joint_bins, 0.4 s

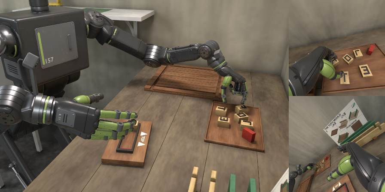R joints 30 38 -6 108 -101 59 -117, 536 -169 242, 10 97 -23, 99 -13 -11, 96, tips 15 -12 123, 21 106 124, 4 106 125, -13 107 122, -28 104 102. L joints 44 41 -22 77 40 -68 47, 640 382 67, 20 -33 -92, -85 -53 1, 33, tips 15 -14 125, 15 -80 125, 6 -44 74, -10 -40 65, -21 -39 59. Torso joints 380. Base. Camera 923 -562 538, -55 71 -44, 80 61 0

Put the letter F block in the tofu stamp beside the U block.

128 128 128 128 128 128 128 255 128 128 128 128 128 128 128 128 128 128 128 128 128 128 128 127 118 135 117 90 134 179 89 128 128 128 128 128 128 128 128 128 128 128 128 128 128 128 128 128 128 128
